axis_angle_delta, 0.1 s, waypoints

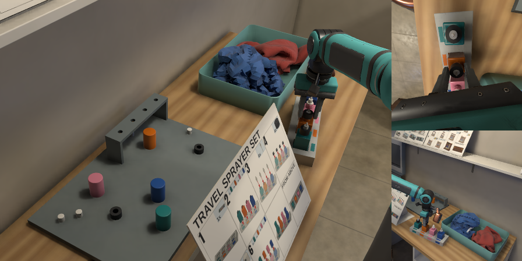R 443 -390 106, 0 0 -100, 84 54 0, 34. Base. Camera 78 595 824, 48 -61 -63, -75 -65 5

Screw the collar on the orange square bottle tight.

position: 0.0 0.0 0.1; rotation: 0.01 -0.01 1.00 35.0
base: 0.0 0.0 0.0
